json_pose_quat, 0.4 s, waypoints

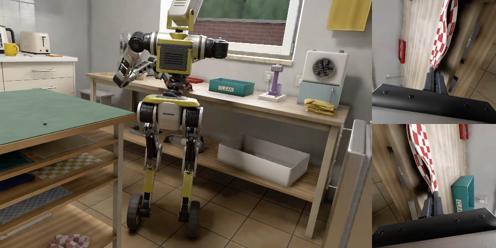R 473 -25 850, 70 -36 -62, 55 -29 79, 3. L 552 132 850, 70 -36 -62, -55 29 -79, 3. Base. Camera -1514 -180 1121, 96 6 -28, 9 -99 8
{"right": {"position": [0.473, -0.025, 0.850], "rotation": [0.372, 0.768, 0.468, 0.229], "gripper": 0.003}, "left": {"position": [0.552, 0.132, 0.850], "rotation": [0.230, -0.467, 0.768, -0.373], "gripper": 0.003}, "base": [0.000, 0.000, 0.000]}

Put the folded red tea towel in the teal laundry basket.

{"right": {"position": [0.482, -0.047, 0.960], "rotation": [0.177, 0.834, 0.511, 0.110], "gripper": 0.000}, "left": {"position": [0.561, 0.111, 0.960], "rotation": [0.108, -0.509, 0.835, -0.178], "gripper": 0.000}}
